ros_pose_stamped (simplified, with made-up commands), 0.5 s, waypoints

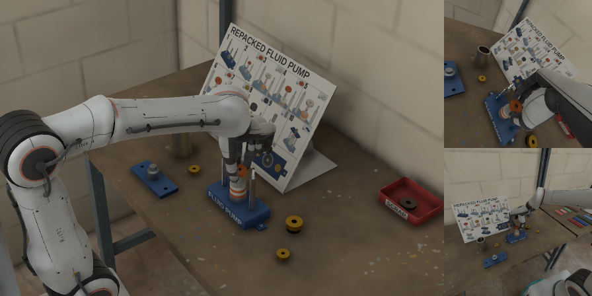R 509 142 124, 2 2 -100, 78 63 3, 30, tips 21 39 177, 34 90 178, 8 92 178, -14 61 80, -31 60 72. Base. Camera -153 -884 1104, 41 68 -60, 86 -52 0
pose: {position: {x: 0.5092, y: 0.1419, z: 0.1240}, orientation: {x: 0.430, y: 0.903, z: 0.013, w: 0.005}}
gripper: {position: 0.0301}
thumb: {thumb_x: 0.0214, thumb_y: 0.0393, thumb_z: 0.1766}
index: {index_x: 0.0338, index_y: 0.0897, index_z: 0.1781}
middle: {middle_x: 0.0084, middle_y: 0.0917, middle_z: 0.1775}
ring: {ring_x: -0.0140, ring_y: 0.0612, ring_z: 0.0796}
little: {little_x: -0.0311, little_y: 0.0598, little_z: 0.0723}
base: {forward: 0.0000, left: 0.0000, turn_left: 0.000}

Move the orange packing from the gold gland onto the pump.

pose: {position: {x: 0.5095, y: 0.1418, z: 0.1121}, orientation: {x: 0.431, y: 0.902, z: 0.013, w: 0.005}}
gripper: {position: 0.0159}
thumb: {thumb_x: 0.0224, thumb_y: 0.0514, thumb_z: 0.1740}
index: {index_x: 0.0328, index_y: 0.0837, index_z: 0.1767}
middle: {middle_x: 0.0083, middle_y: 0.0871, middle_z: 0.1760}
ring: {ring_x: -0.0142, ring_y: 0.0615, ring_z: 0.0793}
little: {little_x: -0.0306, little_y: 0.0598, little_z: 0.0723}
base: {forward: -0.0003, left: 0.0001, turn_left: 0.000}
